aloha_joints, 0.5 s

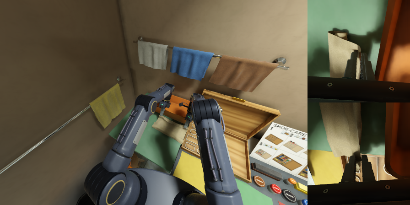R joints -29 69 -44 66 29 81 -82, 519 -103 67, -39 11 -92, 88 -24 -40, 10. L joints -15 78 -11 34 -10 97 -90, 582 94 69, -40 10 -91, 88 -24 -41, 7. Torso joints 581. Base. Head 15 45. Camera 53 21 737, 68 18 -71, 26 -97 0
[-0.253, 1.358, -0.186, 0.598, -0.167, 1.688, -1.575, 0.07, -0.498, 1.205, -0.768, 1.146, 0.499, 1.422, -1.434, 0.09, 0.581, 0.000, 0.000, 0.000, 0.260, 0.787]

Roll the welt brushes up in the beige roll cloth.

[-0.258, 1.346, -0.187, 0.607, -0.169, 1.685, -1.572, 0.18, -0.499, 1.198, -0.768, 1.148, 0.498, 1.420, -1.435, 0.18, 0.581, 0.000, 0.000, 0.000, 0.263, 0.786]
